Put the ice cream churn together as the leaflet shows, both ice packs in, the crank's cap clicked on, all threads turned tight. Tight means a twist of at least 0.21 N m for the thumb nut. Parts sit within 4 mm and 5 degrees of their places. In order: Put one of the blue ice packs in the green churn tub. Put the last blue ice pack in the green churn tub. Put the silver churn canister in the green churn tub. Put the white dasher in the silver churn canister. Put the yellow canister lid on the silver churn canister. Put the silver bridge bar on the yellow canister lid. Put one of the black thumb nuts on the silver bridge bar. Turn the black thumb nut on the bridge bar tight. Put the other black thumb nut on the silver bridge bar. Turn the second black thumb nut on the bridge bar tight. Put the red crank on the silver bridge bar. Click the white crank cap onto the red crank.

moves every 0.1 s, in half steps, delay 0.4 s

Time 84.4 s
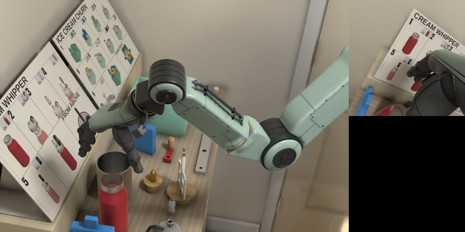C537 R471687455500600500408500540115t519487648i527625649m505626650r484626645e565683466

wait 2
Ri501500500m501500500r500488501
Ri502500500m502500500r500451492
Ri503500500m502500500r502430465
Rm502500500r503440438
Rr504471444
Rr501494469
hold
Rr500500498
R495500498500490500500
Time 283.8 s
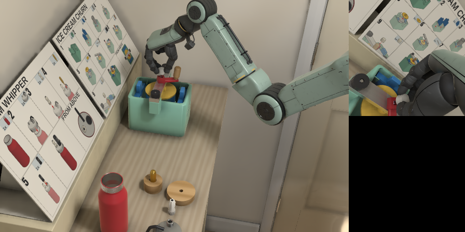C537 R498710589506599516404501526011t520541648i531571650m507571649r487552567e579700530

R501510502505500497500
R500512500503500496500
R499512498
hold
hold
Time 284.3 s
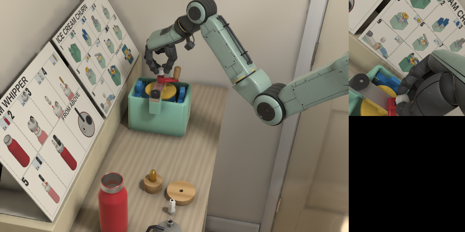C537 R498711590506598517404501526011t520541648i531571650m508571650r487552567e579700529

hold
hold
hold
hold
hold
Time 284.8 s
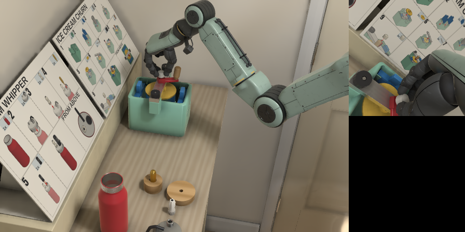C537 R498713590507598518404502526011t520541648i531571650m508571650r487552567e579701529

R501506502
R500512500
R500516500
R500516500
R502516499t502524491i497488495m499488494
Rt503527490i497486495m499486493
Rt503530488i497485494m499485493
hold
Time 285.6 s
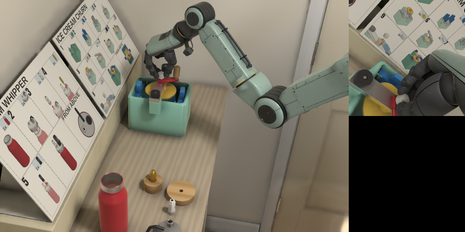C537 R498714590507598518404502526011t520541648i531571650m508571650r487552567e580701528

hold
R500510500
R500506500499498498500
R500500500499496498500
R500496500
R500496500500498500500
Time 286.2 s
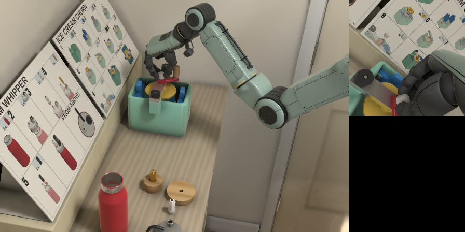C537 R498714590507598518404502526011t520541648i531571649m508571649r487552567e580702528

Rt503527489i498487495m499487494
R502500499t502521493i498490497m499490496
R500504500
Rm500490495
Ri498489496
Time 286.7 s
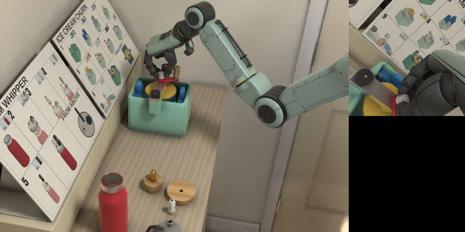C537 R498714590507598518403502524011t520541648i531571650m508571649r487552567e580701529

Rt502522492i498488496m500489495
hold
Rt502517494i498491497m500492496
Rt500506499i499497499m500497499
Rt500499500i500501500m500501500
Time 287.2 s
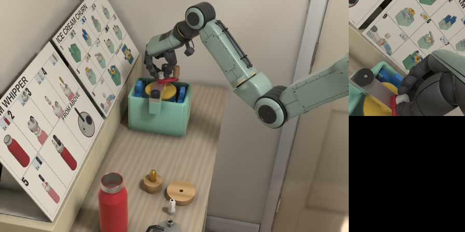C537 R498714590507598519403502524011t520541648i531571650m508571649r487552567e580701529

hold
Rt500500499i500501500m500501500
Rt500500499i500501500m500501500
Rt500498500i500503500m500503500
Rt500493500i499507500m500508500r500498504
Rt500490501i499509500m500511500r500497507
Rt500494500i500506500m500507500r500497509
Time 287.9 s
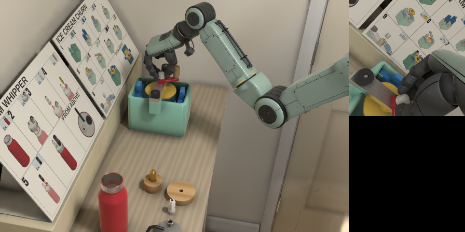C537 R498714590507598518403502524016t520538648i531573650m508573650r487552567e580701529

Rm500502500r500498507
Rr500499505
Rr500500503
Rr500500502
hold
